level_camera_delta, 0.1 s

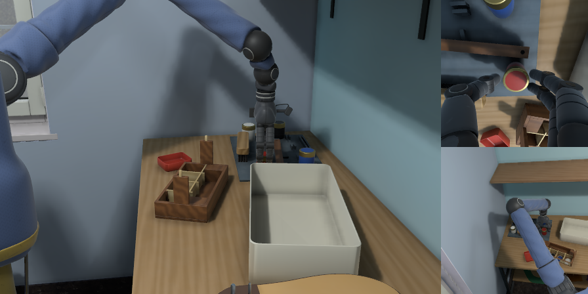R 137 542 1419, 0 100 1, -5 1 -100, 56, tips 0 -40 177, 15 39 178, -15 39 178. Base. Camera 616, 0 34 94, 100 1 0

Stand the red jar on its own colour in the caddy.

R500503499500500500491t500505500i500495500m500495500 B500500500
